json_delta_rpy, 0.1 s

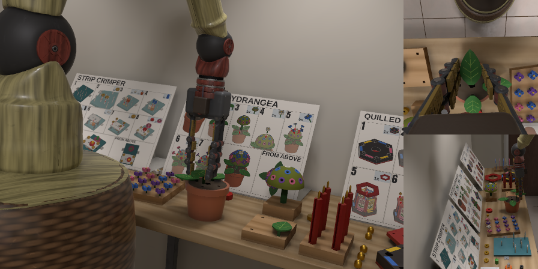R 448 45 132, -6 -2 -100, -39 92 0, 39. Base. Camera -255 -707 412, 67 72 -19, 74 -66 8

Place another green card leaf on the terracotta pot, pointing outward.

{"arm": {"position": {"x": -1.1, "y": 0.4, "z": -1.5}, "rotation": {"roll": -0.6, "pitch": -0.1, "yaw": -0.1}}}
